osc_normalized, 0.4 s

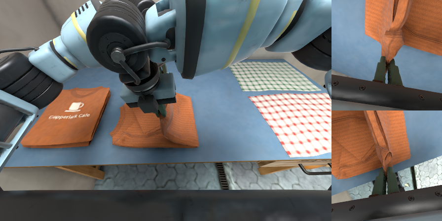R 402 14 995, 12 -22 -97, -5 -98 22, 5. L 607 8 990, 24 -23 -94, 4 97 -22, 7. Base. Head 0 52. Camera 205 0 1254, 62 0 -78, 0 -100 0

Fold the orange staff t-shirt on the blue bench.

[0.001, -0.166, 0.002, 0.000, 0.000, 0.000, 1.00, -0.006, -0.166, -0.001, 0.000, 0.000, 0.000, 0.89, 0.006, 0.165, 0.000, 0.000, 0.000]
